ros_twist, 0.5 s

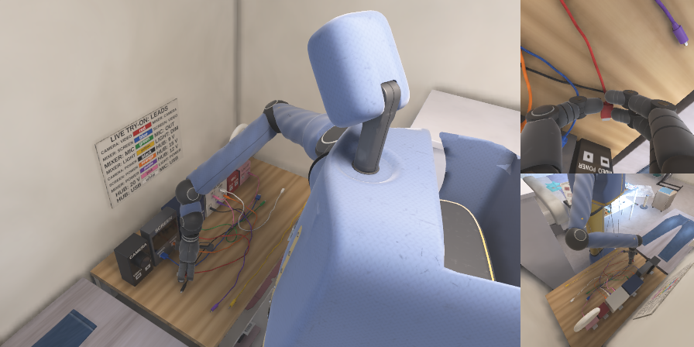R 563 -288 44, 9 13 -99, -31 95 10, 7, tips 0 -18 160, 15 5 161, -15 17 161. Base. Camera 96 514 1234, 19 -76 -61, -96 -28 4

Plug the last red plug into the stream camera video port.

twist: {linear: {x: 0.106, y: 0.110, z: 0.000}, angular: {x: 0.08, y: -0.06, z: -0.68}}
gripper: {position: 0.000}
thumb: {thumb_x: 0.000, thumb_y: 0.006, thumb_z: -0.005}
index: {index_x: 0.000, index_y: -0.004, index_z: -0.004}
middle: {middle_x: 0.000, middle_y: -0.006, middle_z: -0.005}
cmd_vel: {linear: {x: 0.000, y: 0.000}, angular: {z: 0.000}}
